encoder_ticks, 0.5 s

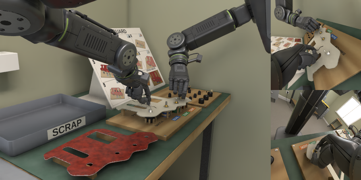R joints 80 30 -111 71 133 -73 -113, 463 -122 31, -5 5 -100, -76 65 7, 3, tips 14 28 90, 15 51 90, 6 36 57, -8 33 51, -17 33 46. L joints 73 43 -103 107 55 -31 9, 473 59 35, 14 0 -99, -38 92 -5, 0, tips 27 -66 80, 24 -92 102, 5 -33 54, -8 -32 50, -19 -32 46. Torso joints 793. Base. Camera -68 461 273, 78 -57 -26, -59 -81 1
2963,2388,781,2860,3562,1213,757,3,14,28,90,15,51,90,6,36,57,-8,33,51,-17,33,46,2877,2533,873,3268,2676,1692,2153,0,27,-66,80,24,-92,102,5,-33,54,-8,-32,50,-19,-32,46,793,0,0,2048

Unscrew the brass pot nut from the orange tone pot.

2986,2492,748,3000,3592,1454,990,6,14,26,90,15,53,90,6,36,57,-8,33,53,-17,33,47,2879,2519,862,3255,2677,1666,2152,0,27,-66,80,24,-72,106,5,-33,54,-8,-32,49,-18,-32,46,792,0,0,2048
